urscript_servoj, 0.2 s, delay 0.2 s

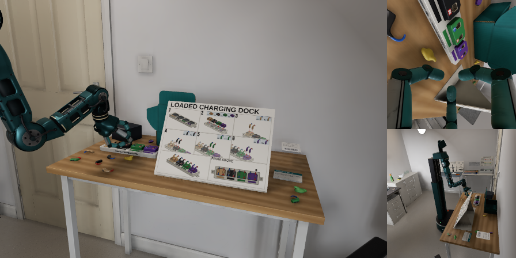R joints 22 8 113 11 -108 35, 495 -175 90, 58 -44 -68, 29 -67 69, 29, tips 0 -24 137, 20 11 136, -20 11 136. Torso joints 691. Base. Camera -416 -767 446, 91 31 -27, 33 -94 3
servoj([0.3773, 0.1351, 1.9708, 0.1880, -1.8877, 0.6155])
rq_move(204)
set_thumb([0.000, -0.024, 0.137])
set_index([0.020, 0.011, 0.136])
set_middle([-0.020, 0.011, 0.136])
set_torso([0.691])
set_base([0.000, 0.000, 0.0000])

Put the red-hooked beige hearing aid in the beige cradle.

servoj([0.3790, 0.0864, 2.0264, 0.2904, -1.7923, 1.1970])
rq_move(203)
set_thumb([0.000, -0.023, 0.137])
set_index([0.020, 0.012, 0.137])
set_middle([-0.020, 0.012, 0.136])
set_base([0.000, 0.000, 0.0004])
